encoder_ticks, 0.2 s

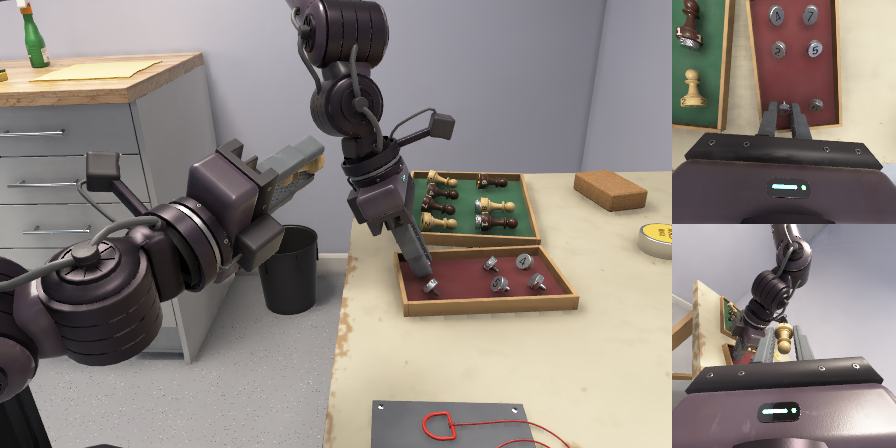R joints 68 5 -106 72 25 32 -162, 444 284 193, -14 98 16, 53 -6 85, 26. L joints 95 84 -117 111 -56 -27 -33, 449 453 23, 33 23 -91, 59 -81 1, 19. Torso joints 693. Camera 803 -10 350, -67 61 -43, 69 72 -5
2825,2110,840,2872,2335,2417,210,26,3132,3009,721,3306,1408,1736,1674,19,693

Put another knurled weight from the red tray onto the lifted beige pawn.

2826,2110,839,2873,2335,2417,210,0,3143,3018,734,3315,1383,1740,1678,0,693
